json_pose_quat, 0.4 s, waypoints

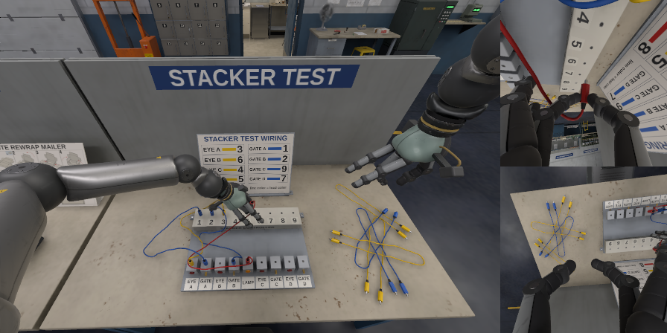R 443 -346 436, 0 0 -100, 0 100 0, 23, tips 0 -21 145, 23 103 129, 0 19 146, -23 103 129. L 551 2 179, 28 -49 -83, 95 27 16, 8, tips 0 14 145, 23 -77 145, 0 -11 146, -23 -78 145. Base. Head 0 45. Camera 137 -1 791, 70 0 -71, 0 -100 0
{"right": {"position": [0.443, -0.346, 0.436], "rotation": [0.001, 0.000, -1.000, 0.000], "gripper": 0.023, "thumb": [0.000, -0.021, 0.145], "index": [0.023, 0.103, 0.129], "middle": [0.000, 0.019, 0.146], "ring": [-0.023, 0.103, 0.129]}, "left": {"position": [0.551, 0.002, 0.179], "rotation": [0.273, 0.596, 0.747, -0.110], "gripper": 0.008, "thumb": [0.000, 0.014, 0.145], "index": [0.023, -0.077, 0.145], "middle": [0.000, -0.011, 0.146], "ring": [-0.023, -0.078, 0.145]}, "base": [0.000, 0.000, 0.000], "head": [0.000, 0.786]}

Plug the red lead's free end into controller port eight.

{"right": {"rotation": [0.001, 0.000, -1.000, -0.001], "thumb": [0.000, -0.021, 0.144], "middle": [0.000, 0.020, 0.146]}, "left": {"position": [0.572, -0.098, 0.173], "rotation": [0.333, 0.547, 0.740, -0.204], "gripper": 0.000, "thumb": [0.000, 0.004, 0.140], "middle": [0.000, 0.005, 0.140]}}
